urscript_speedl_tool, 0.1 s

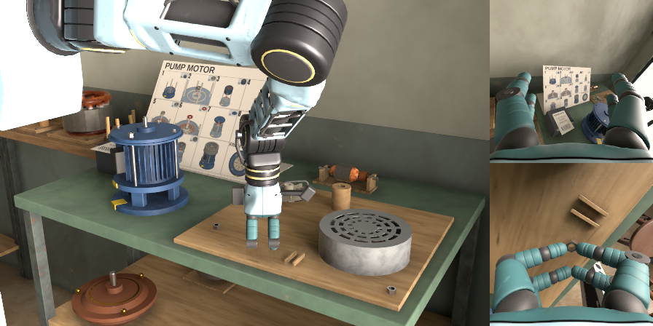R 27 454 854, 0 100 -1, -3 -1 -100, 10, tips 19 -13 109, 19 13 109, -19 7 108, -19 -7 108. L -514 68 1336, 93 7 35, 36 -31 -88, 112, tips 19 66 131, 19 -66 131, -19 -66 131, -19 66 131. Base. Camera 472, 0 32 95, 100 1 0

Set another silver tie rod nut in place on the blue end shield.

speedl(in_tool([-0.018, -0.042, -0.028, -0.01, 0.00, -0.71]), a=5) # right
rq_move(240) # right
set_thumb([0.000, 0.000, 0.000]) # right
set_index([0.000, 0.000, 0.000]) # right
set_middle([0.000, 0.000, 0.000]) # right
set_ring([0.000, 0.000, 0.000]) # right
speedl(in_tool([0.000, 0.000, 0.000, 0.00, 0.00, 0.00]), a=5) # left
rq_move(0) # left
set_thumb([0.000, 0.000, 0.000]) # left
set_index([0.000, 0.000, 0.000]) # left
set_middle([0.000, 0.000, 0.000]) # left
set_ring([0.000, 0.000, 0.000]) # left
set_base([0.000, 0.000, 0.00])
